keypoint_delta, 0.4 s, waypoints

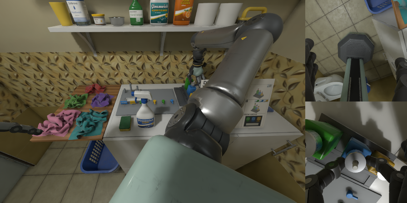R 314 422 667, 15 98 9, 60 -2 -80, 29, tips 0 -25 145, 23 78 145, 0 22 147, -23 84 143. L -392 277 101, 0 100 0, 49 0 87, 126, tips 0 76 145, 23 -74 147, 0 -74 147, -23 -74 147. Base. Head -61 42. Camera 1408, 0 68 74, 100 0 0

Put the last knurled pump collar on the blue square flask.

R499500500511500488491501510t500508498i500500500m500487496r500504497 L500500500500500499500500499 B500500500
